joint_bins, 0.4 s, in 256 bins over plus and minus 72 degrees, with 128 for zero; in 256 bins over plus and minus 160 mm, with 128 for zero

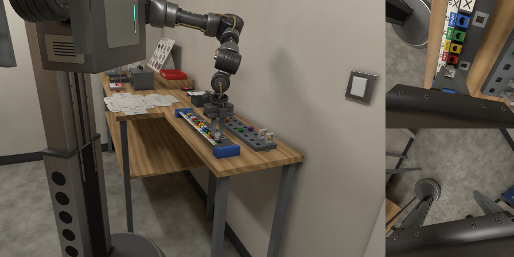R joints 4 131 -8 114 -68 36 116, 329 -560 447, 0 0 -100, 0 -100 0, 110. L joints 82 22 -116 108 -64 -15 119, 431 168 68, 0 0 -100, 82 58 0, 22. Torso joints 916. Base. Camera 558 -823 479, -21 91 -37, 97 24 3

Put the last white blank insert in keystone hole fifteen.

128 128 128 128 128 128 128 255 126 128 128 126 129 127 126 28 128 128 128 128
